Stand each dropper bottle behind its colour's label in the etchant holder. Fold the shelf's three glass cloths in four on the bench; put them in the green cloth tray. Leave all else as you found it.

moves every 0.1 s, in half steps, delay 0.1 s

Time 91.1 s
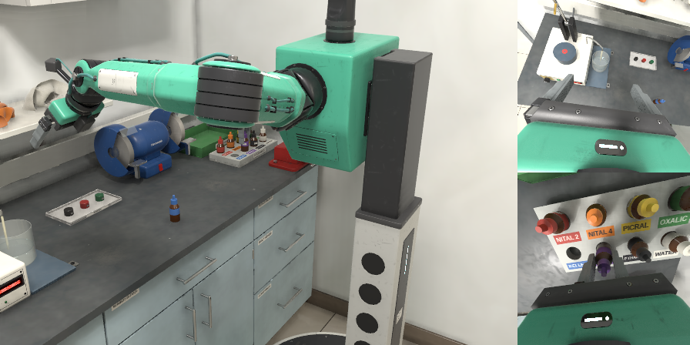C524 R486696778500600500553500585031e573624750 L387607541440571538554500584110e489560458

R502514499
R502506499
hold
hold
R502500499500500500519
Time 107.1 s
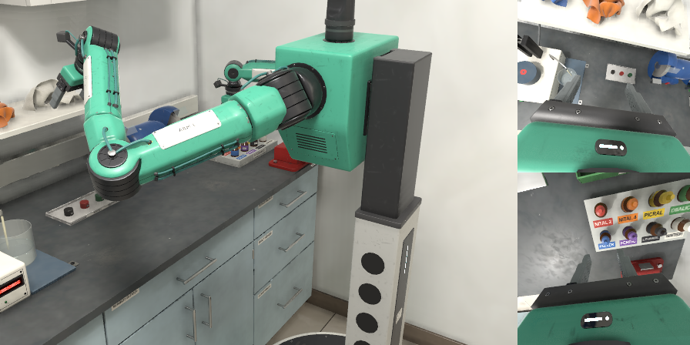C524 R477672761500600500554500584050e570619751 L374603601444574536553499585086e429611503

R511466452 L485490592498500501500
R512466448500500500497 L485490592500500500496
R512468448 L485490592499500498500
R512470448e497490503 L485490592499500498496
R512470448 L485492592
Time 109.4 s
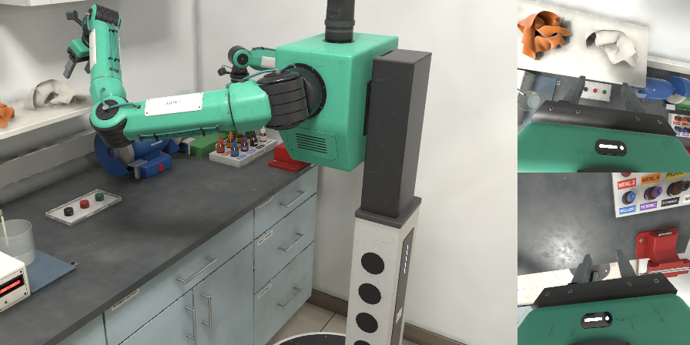C524 R483654731500600500554500584047e572615753 L362599656446576535554500584069e416605562

L500498496
hold
hold
L486508497500500500497
L467518498500500500490
L451528500501500502500
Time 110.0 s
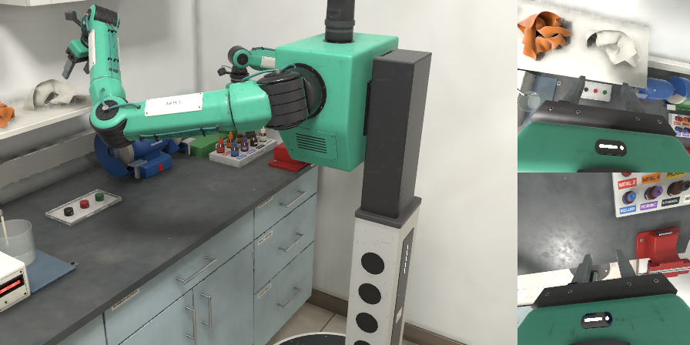C524 R483654731500600500553500584047e572615753 L361599656446576535554500584066e416605562

L441534502501500504492
L436536502
L436536502503500501492
L436536502
L438536501501500504497
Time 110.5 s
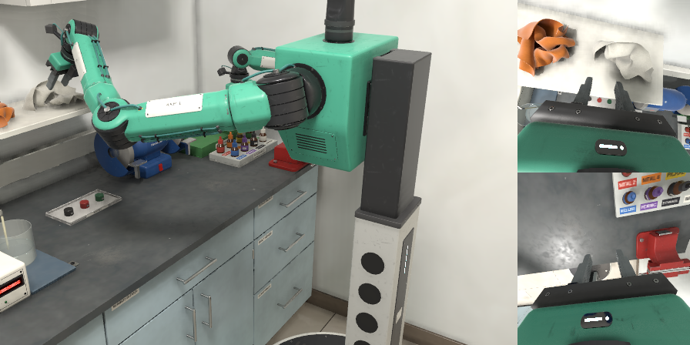C524 R483654731500600500553500584047e572615753 L344609657445576535554500584043e417607564

L451528500
L467518498
L484506498
hold
hold
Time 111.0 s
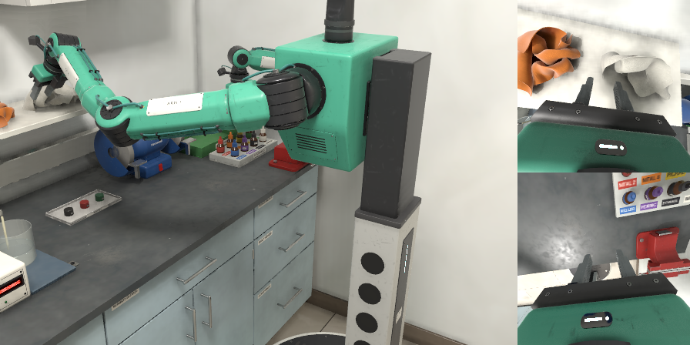C524 R483654731500600500554500584047e572615753 L332616657444575536554500584040e417606569

hold
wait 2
L502498499
hold
L504498499
hold
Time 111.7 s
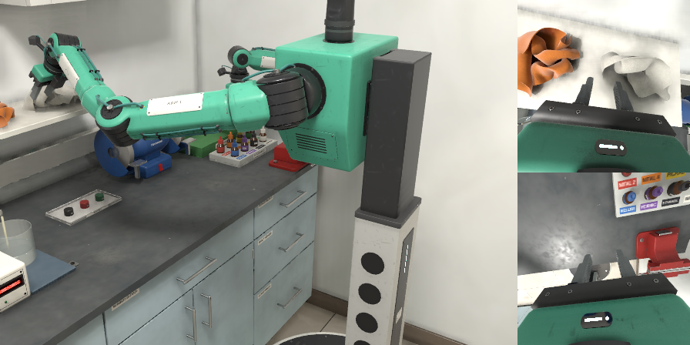C524 R483654731500600500554500584047e572615753 L332616657444575536554500584040e417606569

hold
L494504502
L485512506500500500497
L478520511
L474524515
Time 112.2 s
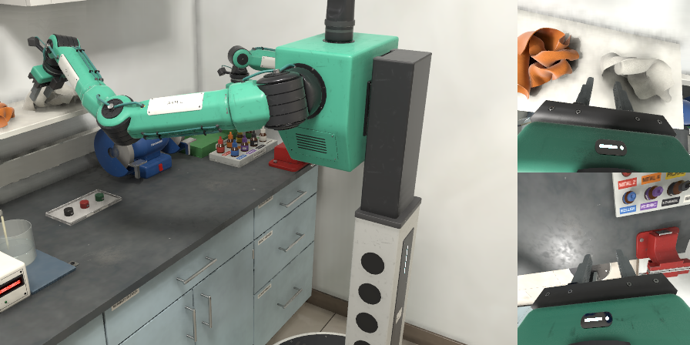C524 R483654731500600500554500584047e572615753 L330618658444575536554500584037e418606571

L474524517
L475524514501498502500
L479524513
L484522509501500502497
L489514504
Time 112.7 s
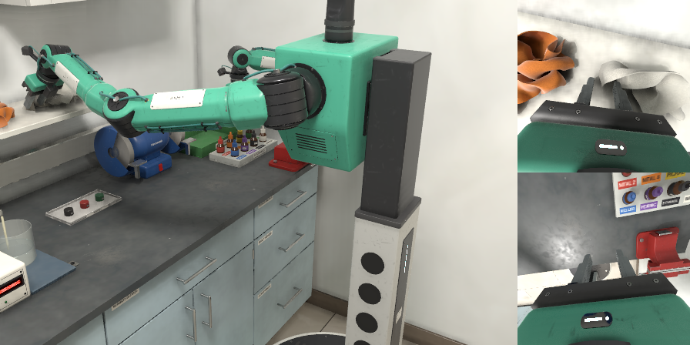C524 R483654731500600500553500584047e572615753 L323625663443575535553500585037e420604580

L493508503
L498504501
hold
hold
hold
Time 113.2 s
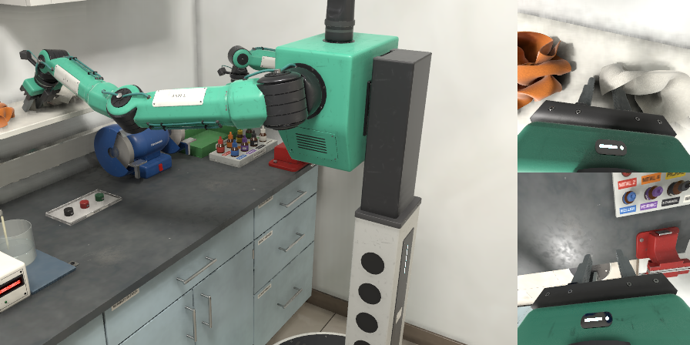C524 R483654731500600500554500584047e572615753 L320628664443574536553500585034e421603584

hold
L503500497500500500466
hold
hold
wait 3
R499498496499494503500 L508486493
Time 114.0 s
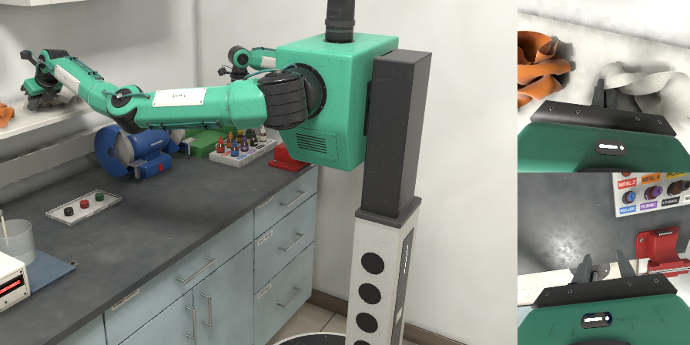C524 R483654731500600500554500584047e572615753 L321628665443574536553500585002e421603583

R497498493500490506500 L516472487
R496496491500486511500 L526456483
R496496489499484513500 L531446481e490490474
R496496489499482513500 L533444480e490486474
R494498490501480513500 L534446482
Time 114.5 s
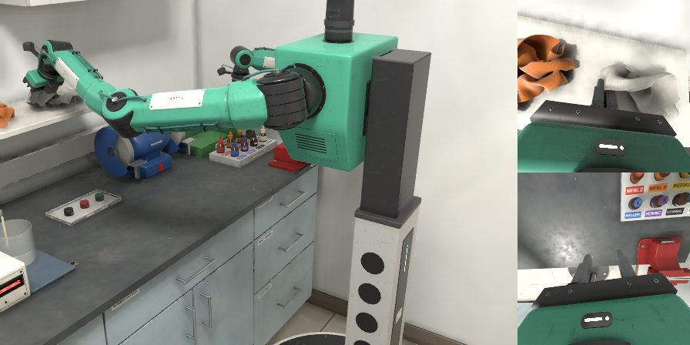C524 R482654730493600499544504589047e575615753 L325620662443574535553501585002e418604577

R494498490501482513500 L535448484
R494498490499482513503 L536448483
R496498489499482513500 L543446483
R496498489500482515500 L548446481499500498500
R496496489500482515500 L552446479
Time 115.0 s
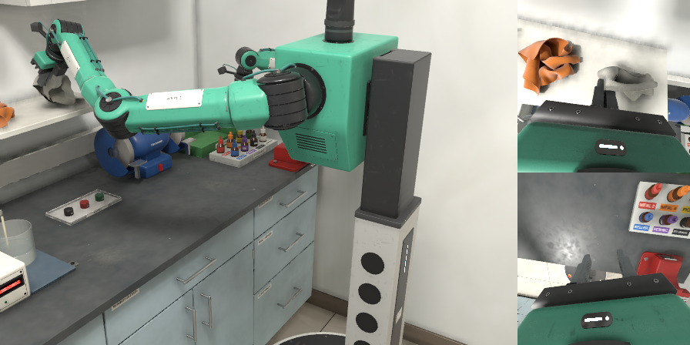C524 R480654727481598496527509596050e579615753 L335605658443574536553501585002e416602569

R496496489499482513500 L553448481
R496496489499482513500 L554450483
R496498489499480513500 L554450483
R496498489499480513503 L554452483
R496496489499482513500 L556454484e497484488
